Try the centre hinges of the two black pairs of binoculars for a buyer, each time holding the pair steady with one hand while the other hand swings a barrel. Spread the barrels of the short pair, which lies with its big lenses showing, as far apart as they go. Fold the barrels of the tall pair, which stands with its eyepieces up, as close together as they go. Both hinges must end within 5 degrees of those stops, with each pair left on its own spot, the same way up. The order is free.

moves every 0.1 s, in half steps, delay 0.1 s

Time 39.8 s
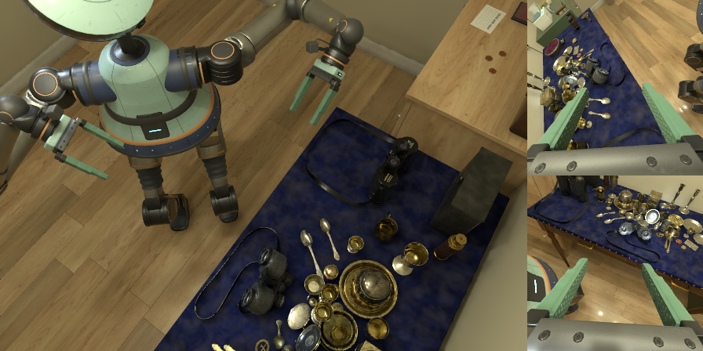C564 R405714364577559478475497403080e316733360 L519722400452560436448539576080e517715496

hold
L515508498503496501500
L539518495508488502500
L565530492514480504500
L582538489518476503500
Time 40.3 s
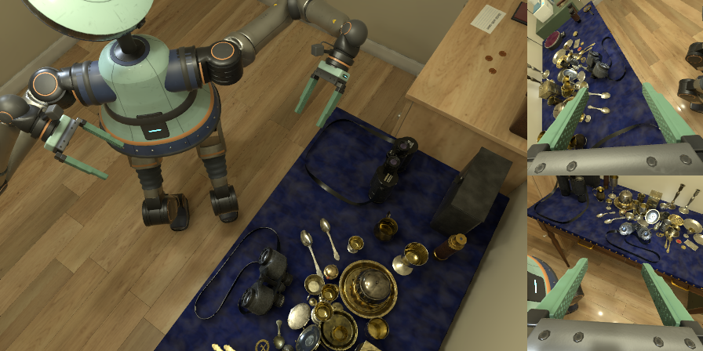C564 R405714364578559478475497403080e316733360 L525725399455562436443535574080e518714495

L591540488521472504500
L593542489521472504500
L596544490521472504500
L596544490521470504500
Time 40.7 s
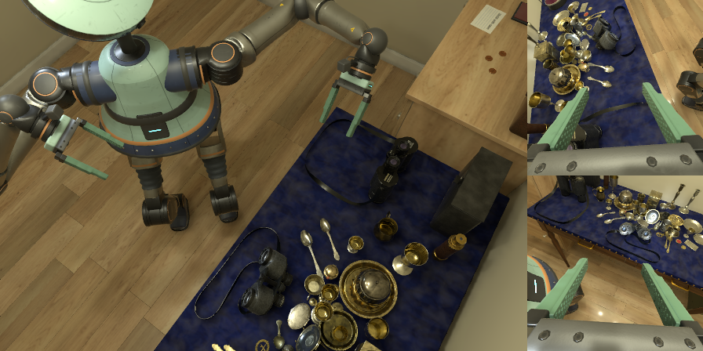C564 R405714364578559478475497403080e316733360 L547735396466571438426521564080e524708488

L596544490520470502500
L593542489520470502500
L596542490521470504500
L594542491521470504500
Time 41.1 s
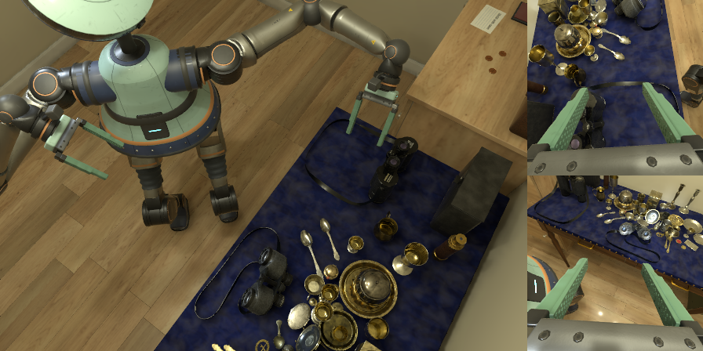C564 R405714364578559478475497403080e316733360 L568744393477579444413509548080e532706477

L590542491518472503500
L585538491518474503500
L575532493515478502500
L557524494513482502500
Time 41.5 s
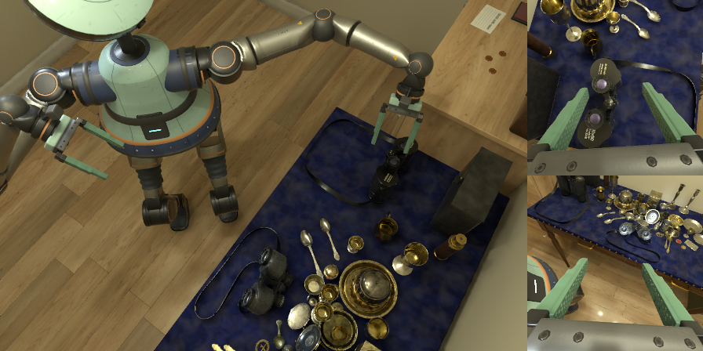C564 R405714363578559478475497403080e316733360 L584752392484585450406501534080e537708466

L535514496509488499500
L512506497
L502500499
hold
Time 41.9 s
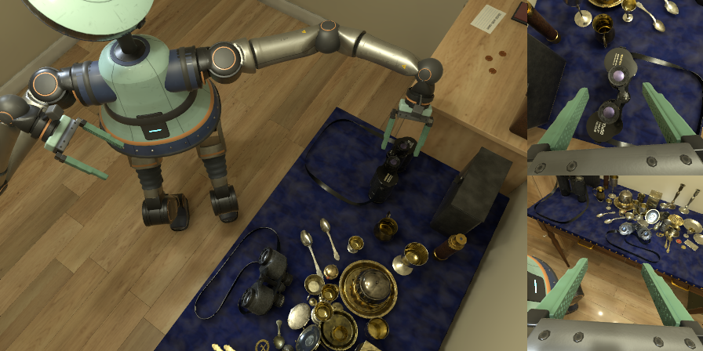C564 R405714363577559478475497403080e316733360 L591755391487588454404500527080e540710458

hold
L496500498500494500500
L488500495500486500500
L479504489499480498500
L473512481499474498500e487492540
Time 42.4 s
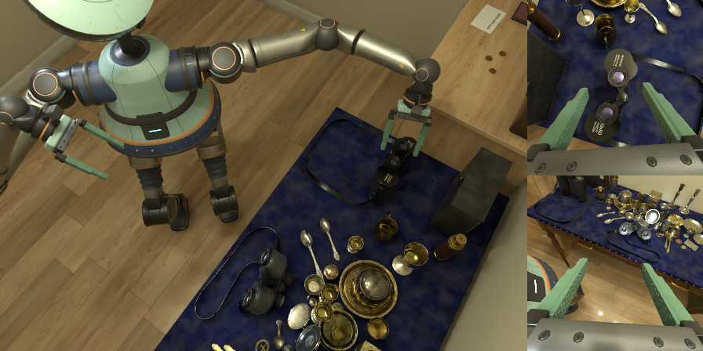C564 R405714363577559478475497403080e316733360 L589755390491588453402500520080e538708463

L477532472498478501500e491500524
L484558461498486501500
L492572458
L495568461
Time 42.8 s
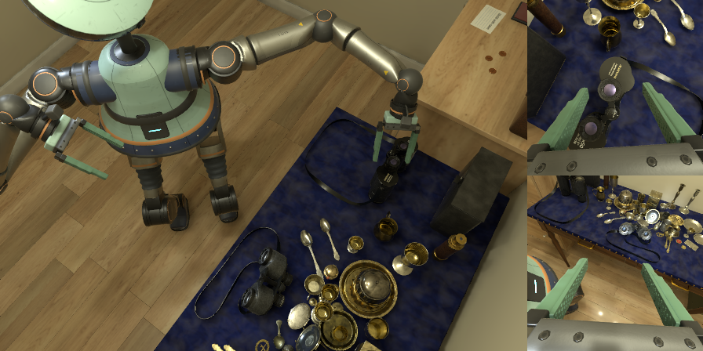C564 R405714364578559478475497403080e316733360 L585762385497587451400500507080e537708465

L501552469
L500538477
L499524487
hold
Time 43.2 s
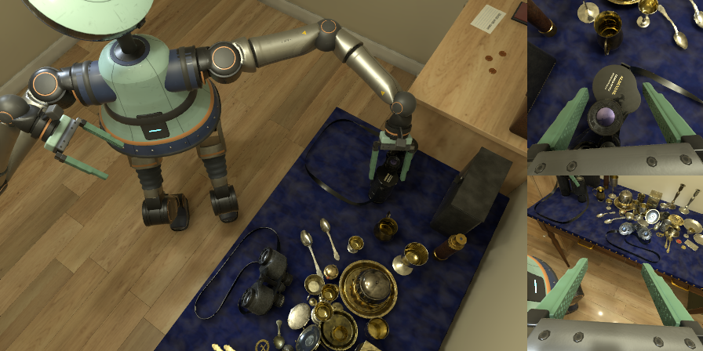C564 R405714363577559478475497403080e316733360 L584774378497587451400500507080e539711460

hold
L501500502500500500460
L500500500500500500460
L500500500500500500460
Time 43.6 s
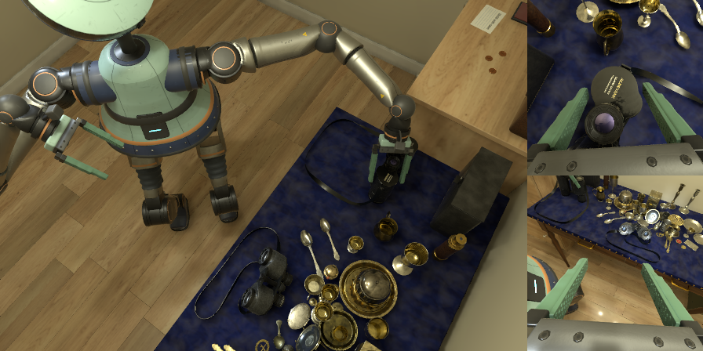C564 R405714363577559478475497403080e316733360 L584775377497587451400500507078e539711459

L500500500500500500460
L503500501502498499460
L503500501502498499490
L503500501500500500490
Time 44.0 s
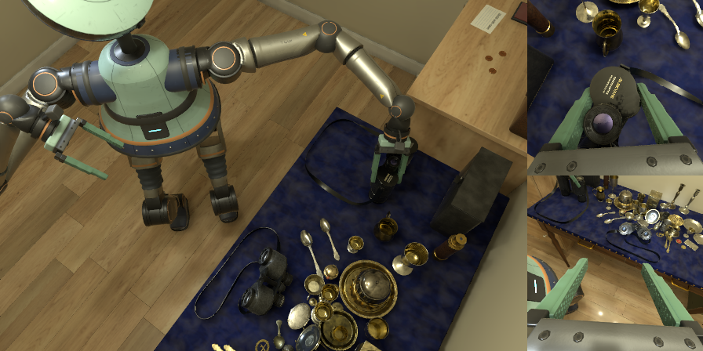C564 R405714363577559478475497403080e316733360 L584775377497587451400500507063e539711459

L503500501500500500490
hold
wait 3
R520494502505494497500 L486496496500504500500
R541490503508486493500 L467494492500508500500
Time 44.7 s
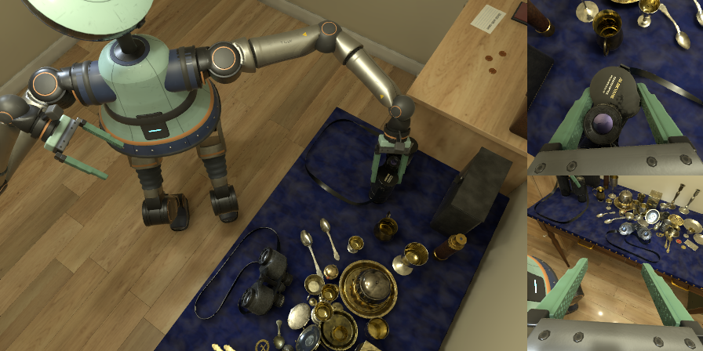C564 R405713364578559479475497403080e317733359 L584775377497587451400500507063e539711460

R558486503511482491500 L450492486500512500500
R565484503514480489500 L440492482500514500500
R573486506514480489500 L429492479500518500500
R577490505513480490500 L422492481498520501500
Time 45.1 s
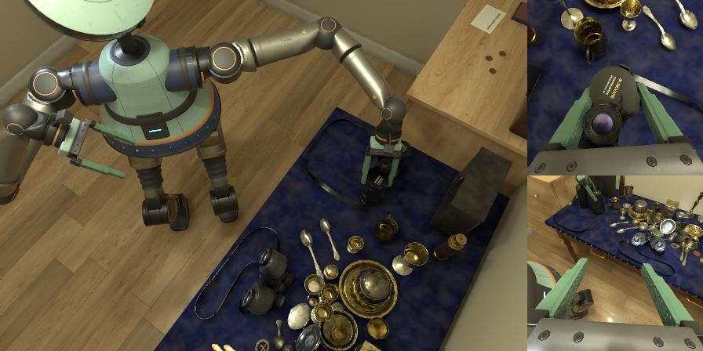C564 R417711364583556493487506401080e325735355 L575775375494587452401501514063e539710461

R577496505511482491500 L418492483498518501500
R579504504511484491500 L415492483500518500500
R575514502510488494500 L415494485500516500500
R573522501507490496500e557524499 L416494487500516500500
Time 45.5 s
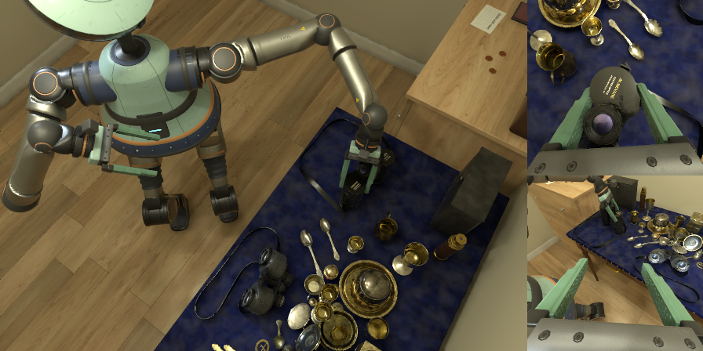C564 R437711365586550511503517401080e343738351 L555775370486587453405501530063e538708464

R568528501503490498500e552526502 L417494489500514500500
R566536501502492499500 L417496489500512500500
R563544500499494498500 L415496490500512500500
R559548502497496499500 L413494491499512503500e502508499
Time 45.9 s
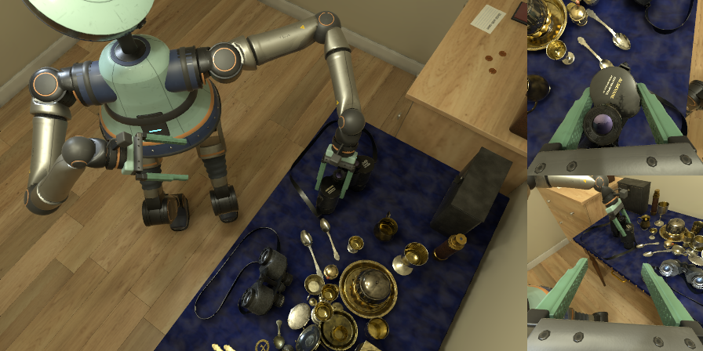C564 R450717365585549518509520402080e351742351 L539775368483588455408501538063e538707464

R558552500497498499500 L413494491499510503500
R555554498496498500500 L415496490498508501500
R552556497494498501500 L418498491500506500500
R551558500492498502500 L420494491
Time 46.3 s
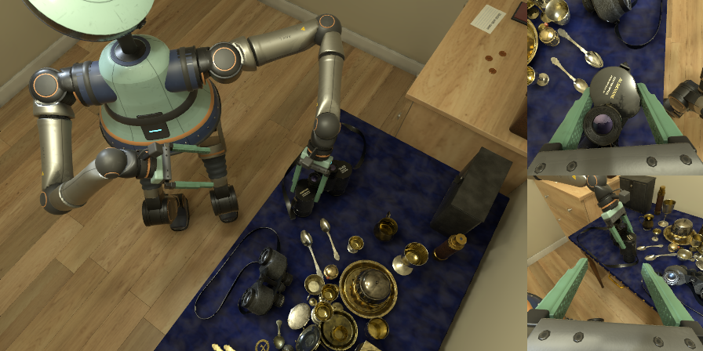C564 R465730364584550519512517402080e360747354 L518775366479587456411501545063e539709461

R551560500492498502500 L432494491499504503500
R548562499489498502500 L444496491
R547564498489498502500 L455500494500502500500
R546562499489498502500 L465502495
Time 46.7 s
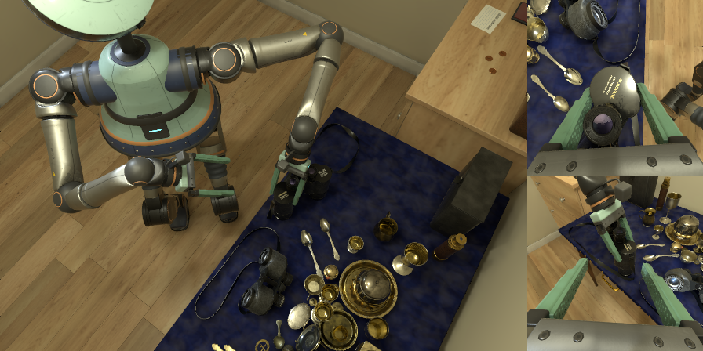C564 R476744364583553517513510401080e366751357 L504775364478588457412501547063e540712457

R541556499489498502500 L478502499
R536548497489498502500 L490506499500500500517
R527540498491500501500
R521530499493500500500
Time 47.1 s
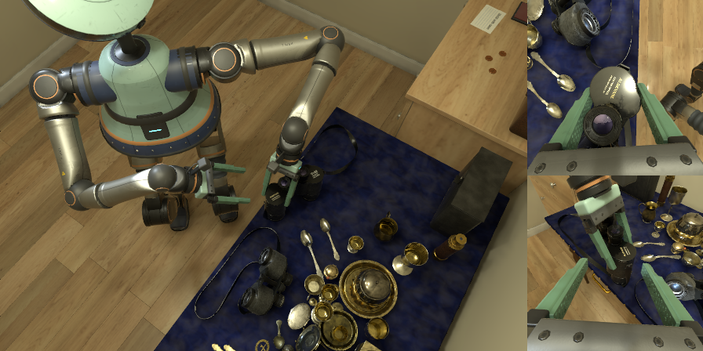C564 R483755363582555514515503401080e370753359 L501775364478587457412501547065e540712455

R512516500
hold
hold
hold
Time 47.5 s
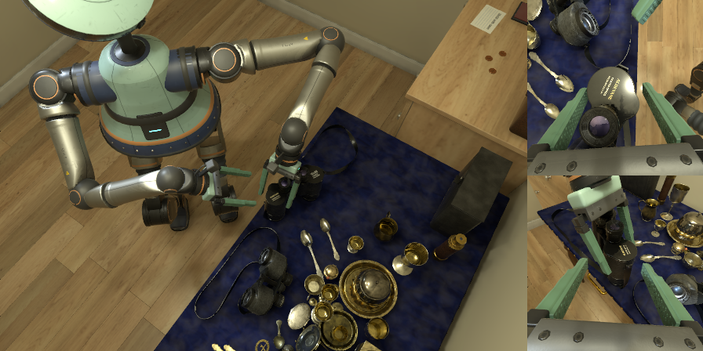C564 R486759363582556512515500401080e371754360 L500775364478587457412501547080e540713455

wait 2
L506478510
L512454523
L516432535499500503500
L521424539
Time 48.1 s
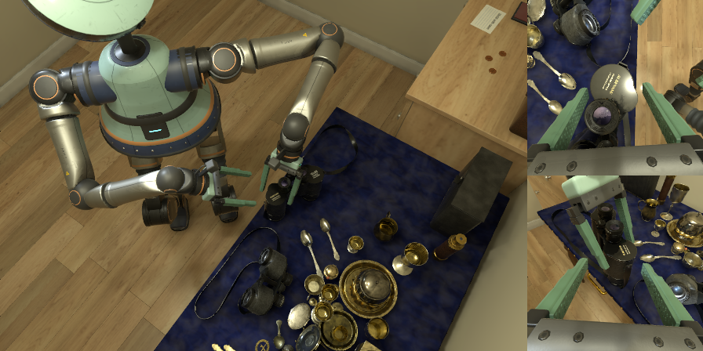C564 R486759363582556512515500401080e371754360 L502771366478587457412501547080e539710459

L535426544498504501500e475482564
L552440548498510501500
L567468546498514504500
L579490544496516505500
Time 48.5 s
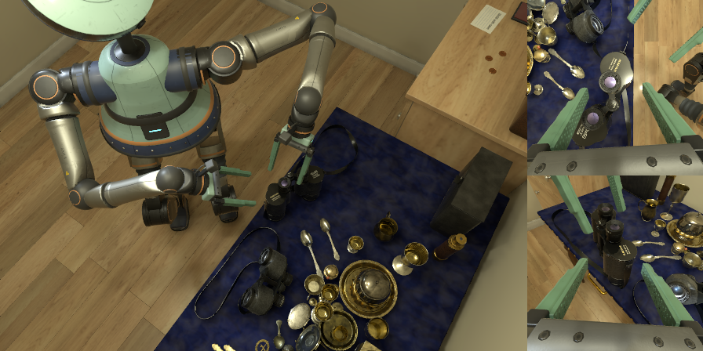C564 R486759363582556512515500401080e371754360 L510756375476587457413501550080e534706472

L581504538496518505500
L574512535495518503500
L557514526497514502500
L543514521498510501500
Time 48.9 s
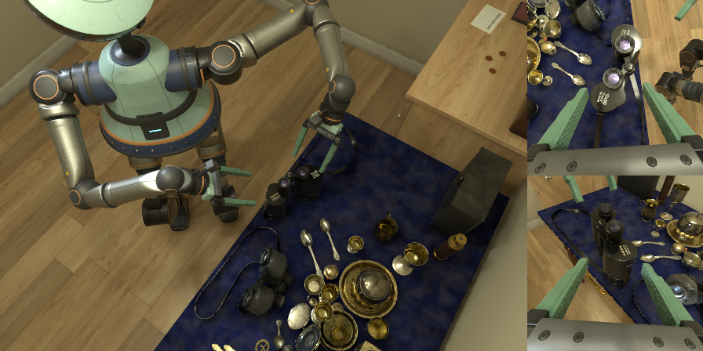C564 R486759363582556512515500401080e371754360 L526755384467584457420499560080e530705479

L523510512
hold
hold
hold
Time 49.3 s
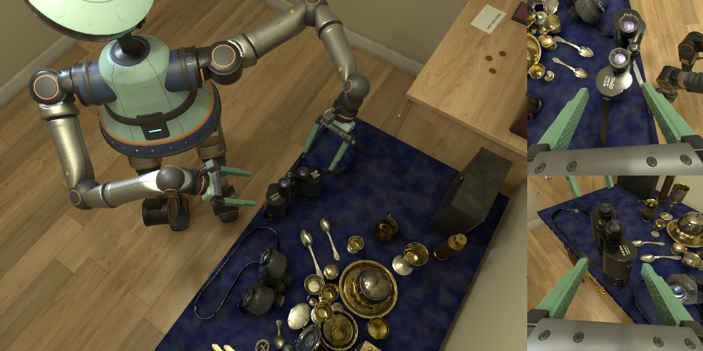C564 R486759363582556512515500401080e371754360 L532757387465584458423499564080e530706479

R515524498 L497524495499500498500
R533550497501498502500 L496552489499498498500
R547568498 L493574483e508510490
R557576499500498500500 L488582479501498497500
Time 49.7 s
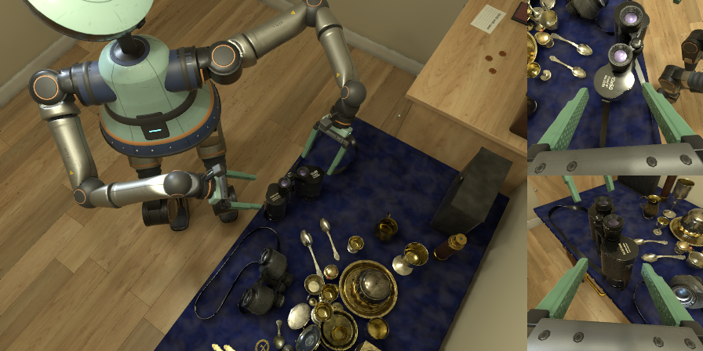C564 R492768363582556513516500401080e376756363 L531767385466584457422500563080e531706478

R565572503 L482578473
R565558508 L479568473
R553540508498500501500 L481552476
R539528507 L487536482
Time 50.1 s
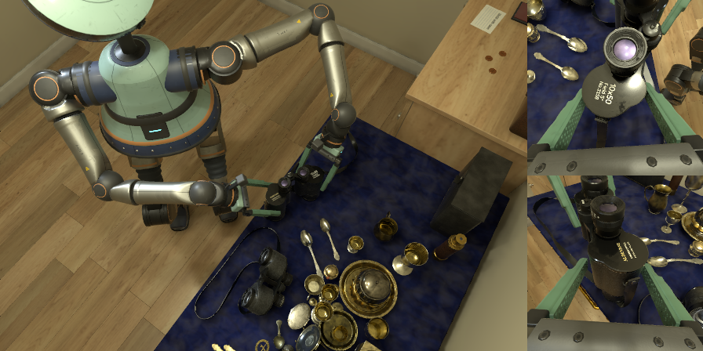C564 R505781363581557514517500401080e387757369 L527782379466584457422501563080e535708471

R521514504500500500500 L494518490
hold
hold
R499500498500500500460 L498500501500500500460
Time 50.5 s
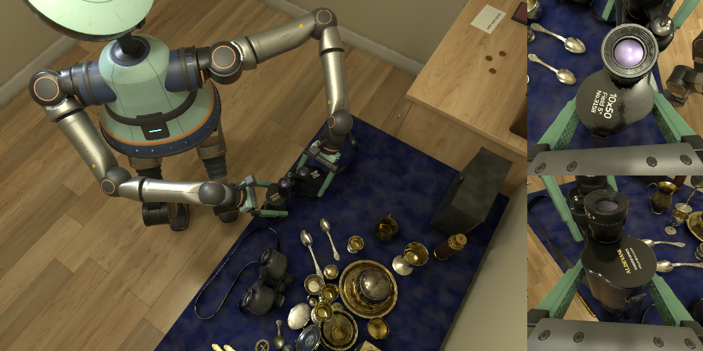C564 R508783364581557514517500401080e390756370 L526784378466584457422501563080e536709469

R500500500500500500460 L500500500500500500460
R500500500500500500460 L500500500500500500460
R499498503500500500490 L502498499500498500490
R499498503500500500490 L502498499500498500490
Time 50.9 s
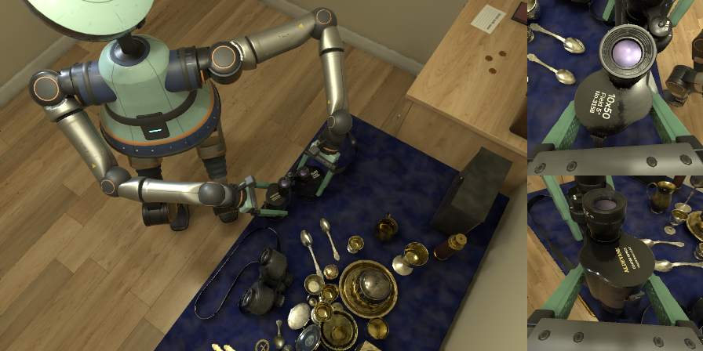C564 R508783364581557513517499401073e390756370 L526784378466584457422501563073e536709469

R499498503500500500490 L502498499500498500490
hold
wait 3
L501498495500508500500
L501498490500518500500
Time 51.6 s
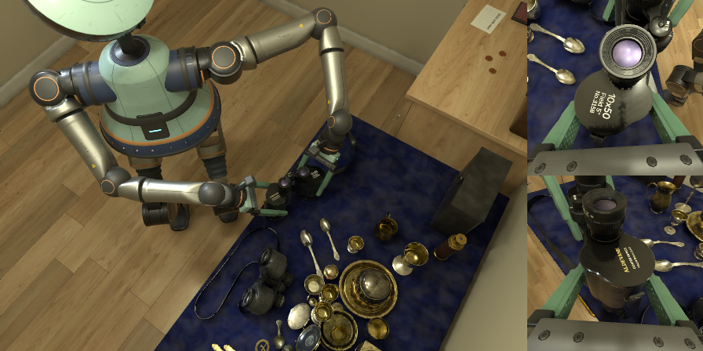C564 R508783364581557513516500401073e390756370 L526784378466584458422501563073e536709469

L499498487500528500500
L497498483500534500500
R498498501 L496498481500536500500
L494498482500536500500
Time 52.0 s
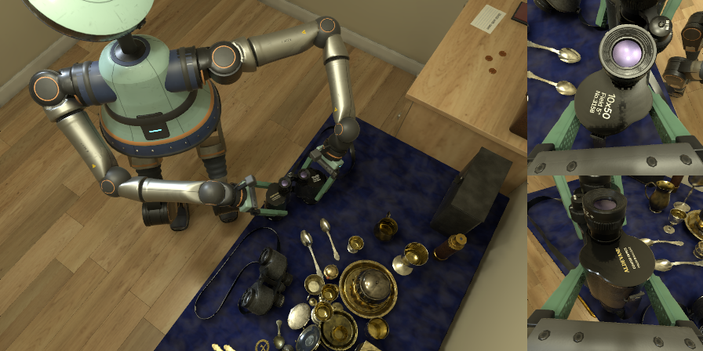C564 R508783364581557512515500401073e390756370 L526784374457584467439501579073e539712461

L493498483500534500500
L494498485500534500500
L495498487500530500500
L494498490500524500500
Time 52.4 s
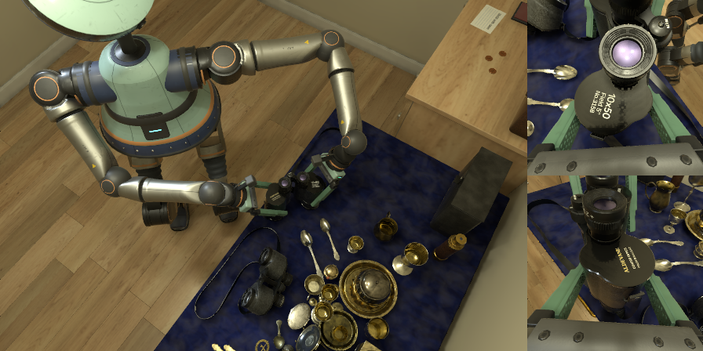C564 R508783364581557512515500401073e390756370 L525784372451584476458501591073e541715455

hold
L495498499499510498500
L496498500
hold
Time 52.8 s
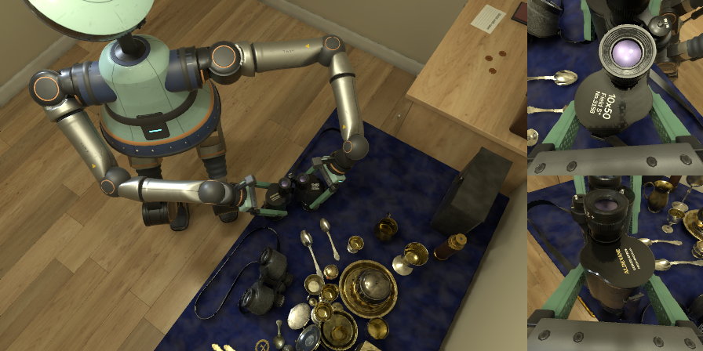C564 R508783363582557511514499401073e389756370 L525784371450584479463501593073e541716451

R498498504502494499510 L496498500500506500510
hold
R499500503
hold
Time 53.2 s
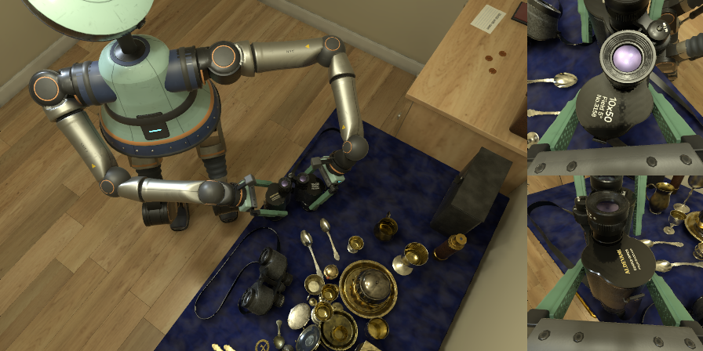C564 R508782364582556513516500401080e389756370 L524784371449584480464501593080e541716451

R497498499e500504504 L504498502
R479486496 L511480507500494500500
R458472492 L522458513500490500500
R441460486 L526434517500492500500
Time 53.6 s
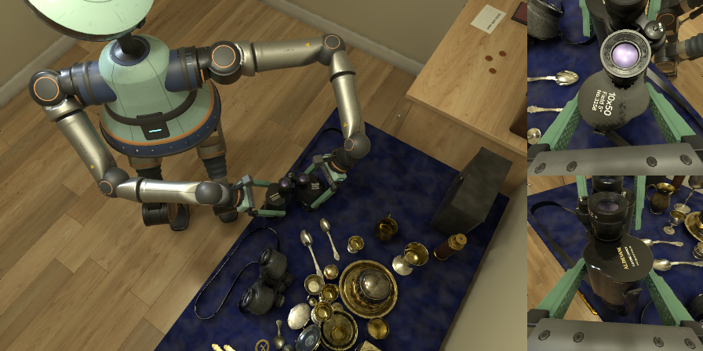C564 R505781363582556514517500401080e388757370 L526781372450584479462501593080e541716452

R432454487 L528418516500494500500
R427452487 L517410513502490499500
R433456489 L496410509502486499500
R446464490498500501500 L467420503503474498500e493498532
